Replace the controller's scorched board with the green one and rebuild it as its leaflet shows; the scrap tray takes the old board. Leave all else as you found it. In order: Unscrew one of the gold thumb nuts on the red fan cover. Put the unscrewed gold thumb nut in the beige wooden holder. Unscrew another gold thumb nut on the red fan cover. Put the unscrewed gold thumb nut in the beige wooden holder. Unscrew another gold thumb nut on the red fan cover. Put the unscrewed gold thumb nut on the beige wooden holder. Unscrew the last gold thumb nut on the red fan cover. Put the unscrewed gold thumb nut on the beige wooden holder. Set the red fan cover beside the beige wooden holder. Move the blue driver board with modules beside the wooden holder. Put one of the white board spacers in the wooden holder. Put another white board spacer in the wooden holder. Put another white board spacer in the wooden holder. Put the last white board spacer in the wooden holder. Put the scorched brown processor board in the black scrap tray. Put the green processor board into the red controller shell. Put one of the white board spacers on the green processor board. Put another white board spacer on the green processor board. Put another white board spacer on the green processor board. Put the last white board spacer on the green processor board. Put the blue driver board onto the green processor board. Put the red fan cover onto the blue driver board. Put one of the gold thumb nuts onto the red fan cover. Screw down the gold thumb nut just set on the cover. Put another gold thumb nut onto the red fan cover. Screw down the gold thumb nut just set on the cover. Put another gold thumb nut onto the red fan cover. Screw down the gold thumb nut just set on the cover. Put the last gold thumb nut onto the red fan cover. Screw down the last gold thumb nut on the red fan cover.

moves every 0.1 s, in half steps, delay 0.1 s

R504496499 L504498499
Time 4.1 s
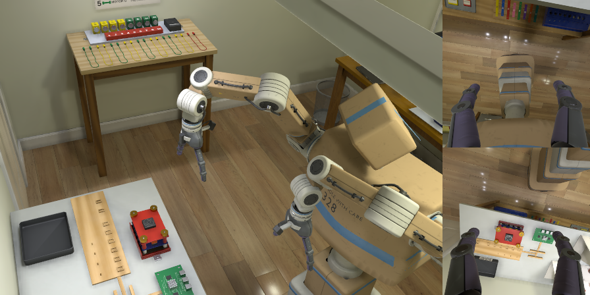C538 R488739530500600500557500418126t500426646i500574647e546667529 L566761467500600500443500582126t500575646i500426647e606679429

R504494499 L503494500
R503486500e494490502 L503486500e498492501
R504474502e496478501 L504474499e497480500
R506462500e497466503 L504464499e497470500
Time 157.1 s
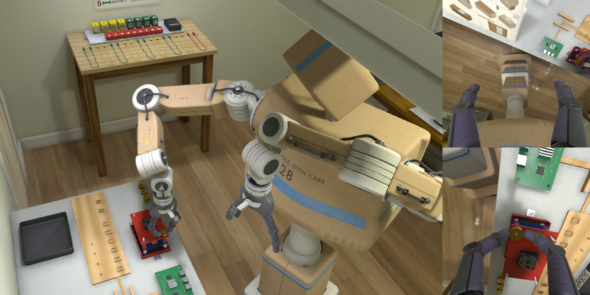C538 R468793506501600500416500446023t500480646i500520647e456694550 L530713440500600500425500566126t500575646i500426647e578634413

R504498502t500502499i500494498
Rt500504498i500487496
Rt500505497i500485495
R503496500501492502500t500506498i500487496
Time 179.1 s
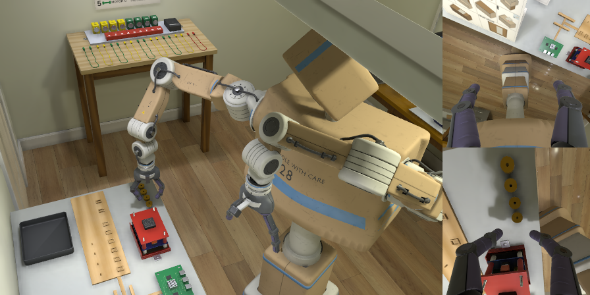C538 R448796551500600500600500507047t500468646i500532647e469682578 L530713440500600500425500566126t500575646i500426647e578634413

R512428447500580497500
R511448440500574497500
R513470424502576499500
R516486412500578500500
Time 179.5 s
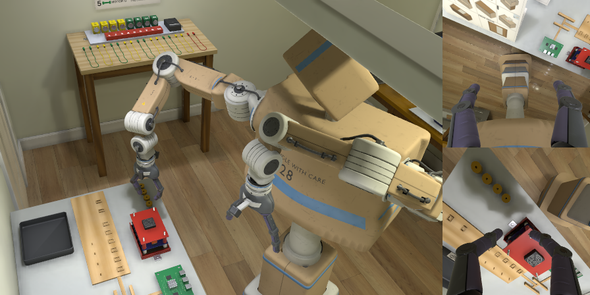C538 R450785538500600500587500450047t500468646i500532647e467681577 L530713440500600500425500566126t500575646i500426647e578634413

R517492405499580498500
R517494410499576498500
R514502431500558500500e469512437
R509512455500540500500e479510452
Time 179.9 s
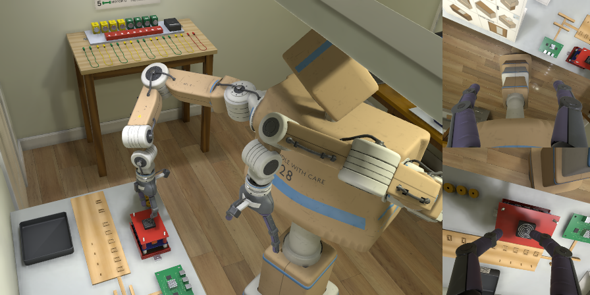C538 R453785519500600500550500413047t500468646i500532647e460685564 L530713440500600500425500566126t500575646i500426647e578634413

R506524479500520500500
R506534495500506500500
R503530500
R503522500
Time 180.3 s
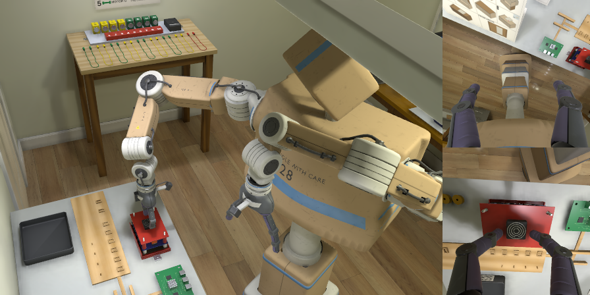C538 R453791516500600500542500409047t500468646i500532647e458688559 L530713440500600500425500566126t500575646i500426647e578634413

R503512500
hold
R504496502
hold
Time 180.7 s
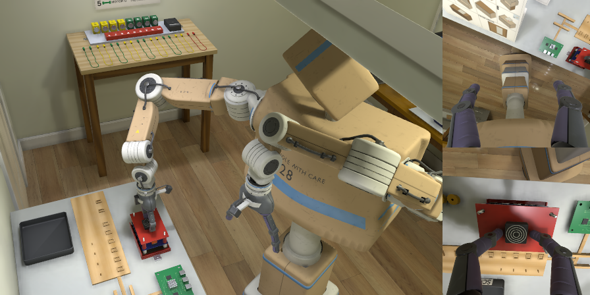C538 R453793516500600500542500409047t500468646i500531647e458689558 L530713440500600500425500566126t500575646i500426647e578634413

Rt500505500i500494500
hold
Rt500505500i500494500
Rt500505500i500498500
